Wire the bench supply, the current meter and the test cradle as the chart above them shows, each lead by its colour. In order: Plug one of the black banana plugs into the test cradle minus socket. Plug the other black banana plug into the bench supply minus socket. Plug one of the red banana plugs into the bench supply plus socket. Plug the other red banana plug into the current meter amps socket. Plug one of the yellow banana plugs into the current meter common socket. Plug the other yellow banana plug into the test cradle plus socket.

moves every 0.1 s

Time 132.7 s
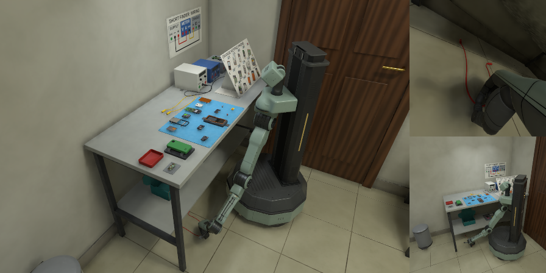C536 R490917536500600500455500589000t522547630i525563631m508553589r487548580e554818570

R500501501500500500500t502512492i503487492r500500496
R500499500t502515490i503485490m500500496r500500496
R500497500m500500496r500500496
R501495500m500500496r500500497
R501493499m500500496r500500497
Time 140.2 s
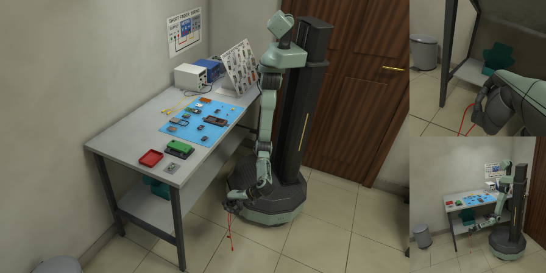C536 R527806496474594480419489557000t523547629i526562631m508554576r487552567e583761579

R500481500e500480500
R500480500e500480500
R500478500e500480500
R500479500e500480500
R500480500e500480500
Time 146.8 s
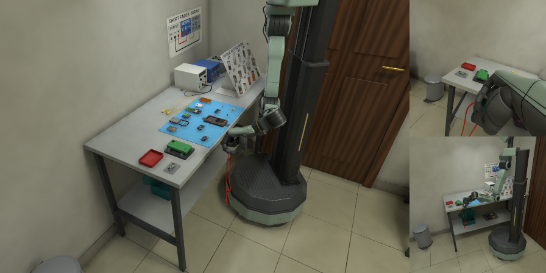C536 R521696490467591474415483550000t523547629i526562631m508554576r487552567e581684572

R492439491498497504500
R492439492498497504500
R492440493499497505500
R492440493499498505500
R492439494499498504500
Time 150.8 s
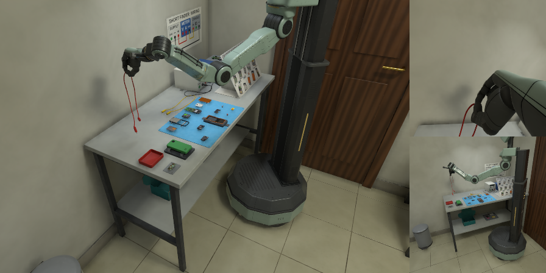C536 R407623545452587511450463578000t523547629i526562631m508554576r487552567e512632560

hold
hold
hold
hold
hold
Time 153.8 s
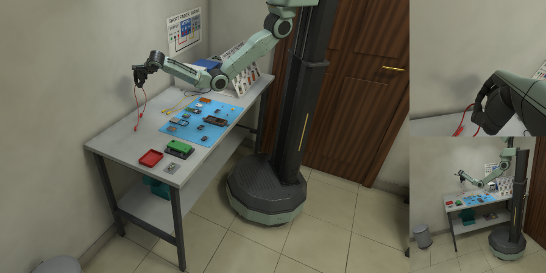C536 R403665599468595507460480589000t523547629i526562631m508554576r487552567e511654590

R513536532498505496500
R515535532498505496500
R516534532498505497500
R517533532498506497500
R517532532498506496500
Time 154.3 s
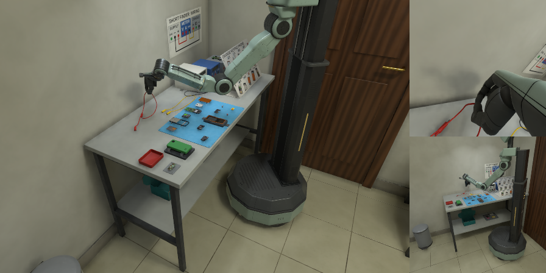C536 R412685617475597506468486594000t523547629i526562631m508554576r487552567e519665600

R518531532498506496500
R518530533498506497500
R518528533498506497500
R518526532498506497500
R518523531499507497500
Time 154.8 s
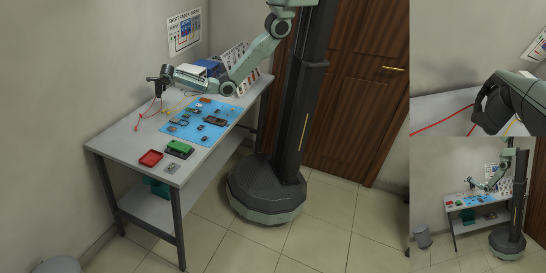C536 R422699633481598504478491597000t523547629i526562631m508554576r487552567e526672609

R518521531499507497500
R517519529499507497500
R516517527499506498500
R515516525499506498500
R514514523499506498500
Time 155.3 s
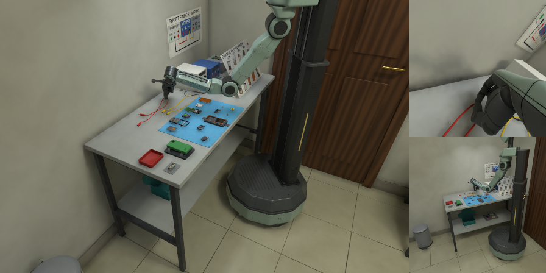C536 R432711650486599504491495599000t523547629i526562631m508554576r487552567e530675615

R512511520499505498500
R510509517500504498500
R508507513500503499500
R507506510500503499500
R505504508500503499500
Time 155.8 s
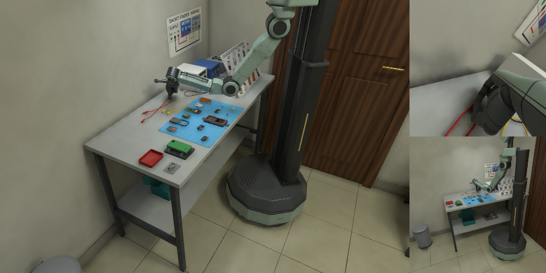C536 R437715658489599504498496600000t523547629i526562631m508554576r487552567e532677618

R504503506
R503502505500501500500
R502501503
hold
hold
R500501500t502515491i503486491
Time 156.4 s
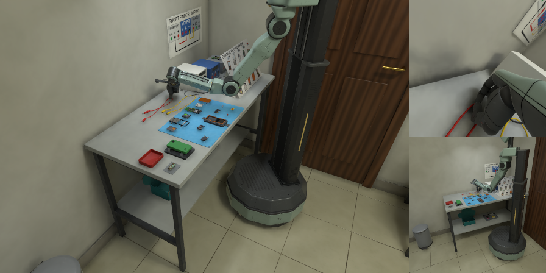C536 R438716660489599504499496600000t523547629i526562631m508554576r487552567e533677619

R500502500t501509494i501493494m500499503r500499503
Rt500497498i499506498m500497506r500497507
Rt500488500i498515500m500499507r500499508
R500497500t500486501i498516501m500500511r500499507
R500492500i499511501r500499506
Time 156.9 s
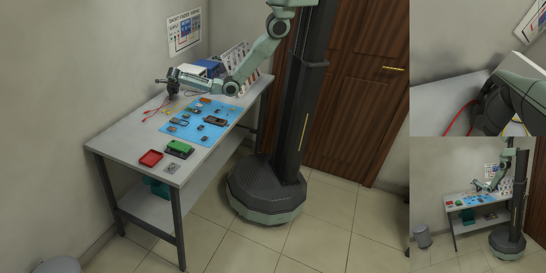C536 R438716660489599504499496600007t522538629i524575630m508552584r487550576e533677619

R500488500t500496500i500503500
R499485497500499500500
R497481490500495501500
R494478481501490501500
R490477469501483502500
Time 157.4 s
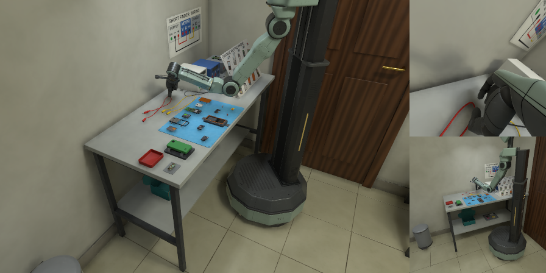C536 R437707655488599503491495600013t522534629i524579630m508552589r487549580e533677618

R487478459501478503500
R484484453501475503500
R480489451500474503500
R476496450498473501500
R474503450498473499500
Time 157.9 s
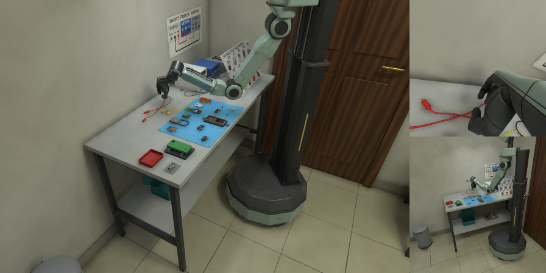C536 R427699629484599497447494584013t522534629i524579630m508552589r487549580e535678611

R472507450498473498500
R472509450498473497500
R473511452498474497500
R475513456498476498500
R479513463498480499500
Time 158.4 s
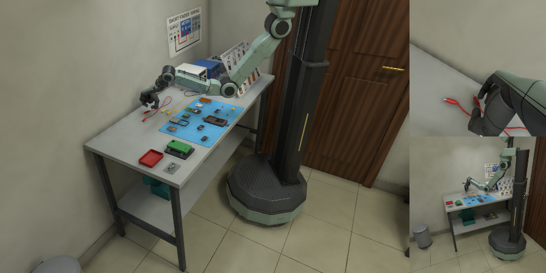C536 R413704605493599490415499552013t522534629i524579630m508552589r487549580e527672607

R483513471499484500500
R489510481499489501500
R494507490498493501500
R498504497
R499501500
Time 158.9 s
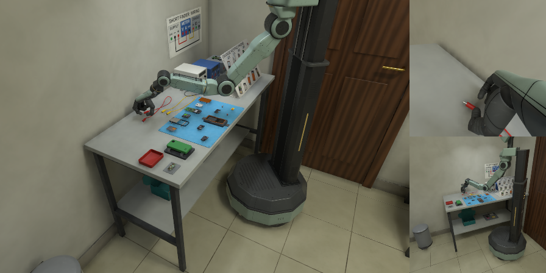C536 R407709592496599487405500531013t522534629i524579630m508552589r487549580e523669606

R500500500500500500500
hold
hold
R500501501
Re500496500
Re501493500
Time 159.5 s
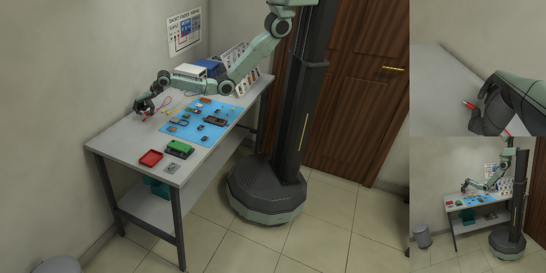C536 R407709593496599487405500531013t522534629i524579630m508552589r487549580e523669606

Re501491500
R500501500e502490500
Re502487500
Re502485500
Re502484500
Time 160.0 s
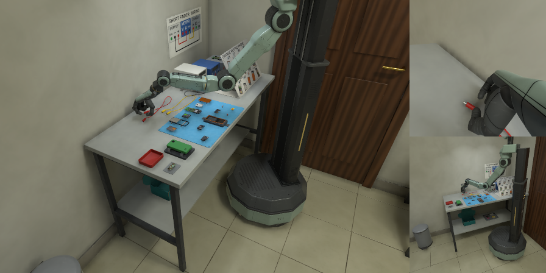C536 R406709593496599487405500531013t522534629i524579630m508552589r487549580e524662606

Re502483500
Re502482500
Re501481500
Re501480500
Re500479500
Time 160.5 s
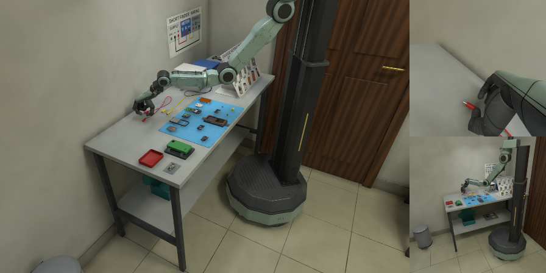C536 R407709593496599487405500531013t522534629i524579630m508552589r487549580e524652606

Re499479500
Re499479500
Re498479500
Re498480500
Re498483500
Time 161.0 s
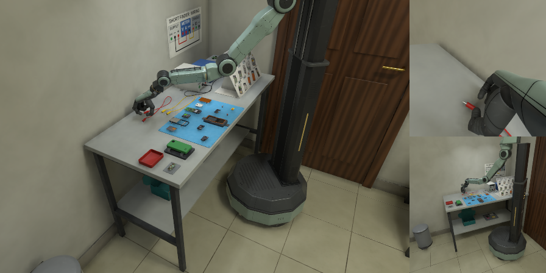C536 R407709593496599487405500531013t522534629i524579630m508552589r487549580e523640606

R500499500e498486500
Re498489500
Re499492500
hold
hold
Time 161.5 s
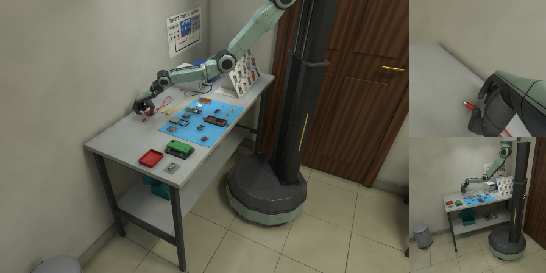C536 R407709593496599487405500531013t522534629i524579630m508552589r487549580e522634606

hold
R500502500
R500505500
R499509500
R499513499499501500500
R500514499
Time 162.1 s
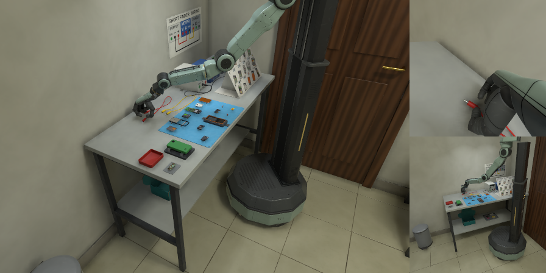C536 R406712593496599487405500531013t522534629i524579630m508552589r487549580e521633605

R500512500
R500507500
R500504500
hold
hold
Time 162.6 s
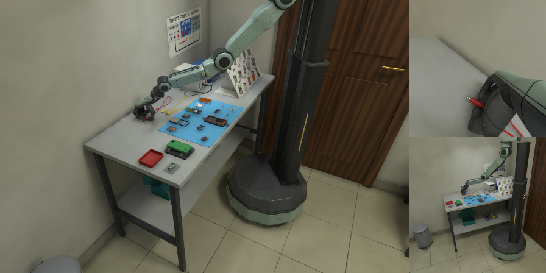C536 R406717592496599486405500532013t522534629i524579630m508552589r487549580e519631605

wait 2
R500500500t500504500i500497500
R500501500t500505500i500495500
R500501500i500495500
R500501500i501495500
Rt500501500i501495500
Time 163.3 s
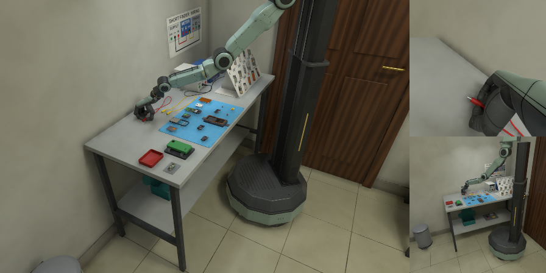C536 R406718592496599486405500532005t522538629i524573631m508552589r487549580e518631605

Rt500501500i501495500
Rt500502500i500495500
Rt500504500i500495500
Rt500501500i499500500
Rt501503498i501497498m500500499r500500499
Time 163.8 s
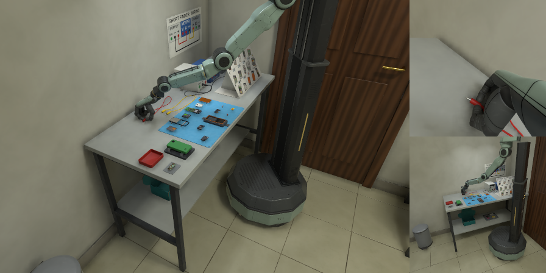C536 R406718592496599486405500532001t522540629i524567631m508552589r487549580e518631605

Rt501507496i502493495m500500496r500500496
Rt501510495i502490494
Rm500500496r500500496e499496500
R500495500t501510496i501490496m500500496r500500497e499493500
R500488500m500500496r500500497e500488500
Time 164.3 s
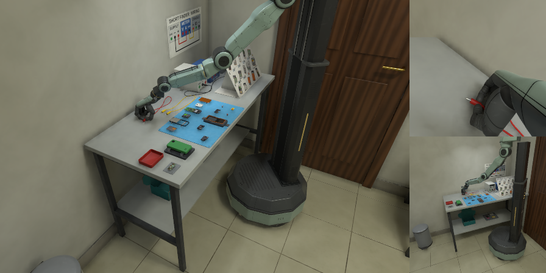C536 R406717592496599486405500532000t522542628i525566630m508553584r487549574e518629605

R500482500i502490495m500500496r500500497e500483500
R500476500m500500496r500501497e502482500
R500475500e503483500
R500478500m500500497r500501497e502482500
R501482500e500481500
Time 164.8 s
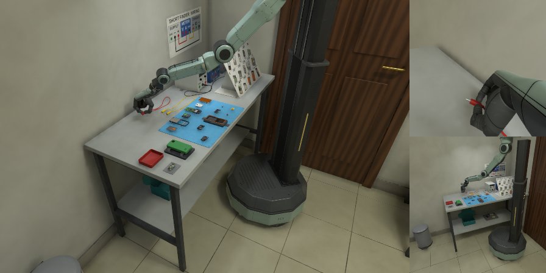C536 R406705592496599486405500532000t522542628i525566630m508553578r487550570e519620605

R501481500m500501498r500501498e500480500
R500480500e500479500
R500480500m500501499r500502499e499479500
R500481501e499479500
R500482501e499479500
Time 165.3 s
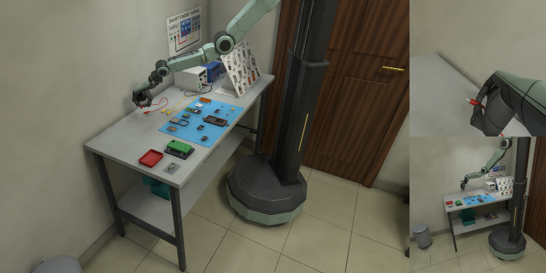C536 R406694592496599486405500532000t522542628i525566630m508554576r487552568e519608605

R500486500e496477499
hold
hold
hold
hold
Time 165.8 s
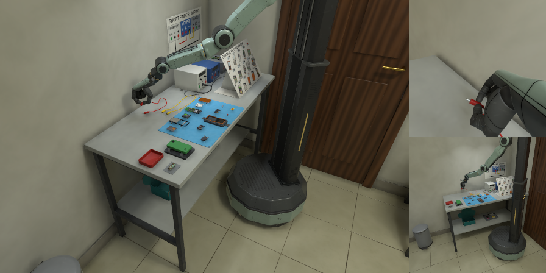C536 R406691592496599486405500532000t522542628i525566630m508554576r487552568e518603605

hold
R503497504500502501500
R507495509500504502500t503515493i503486491
R513493515500507503500t503518491i503484489
R516490519501510505500t504519491i504483489
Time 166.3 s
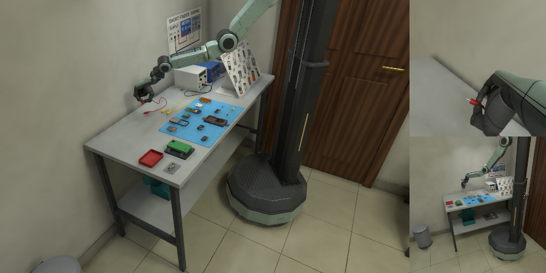C536 R409689596492599487407498537000t522542628i525566630m508554576r487552568e525609607

R520489523501512506500i504482489
R524486527501514506500t503518491
R526485531501516506500
R529484536502518507500
R532483540503520507500
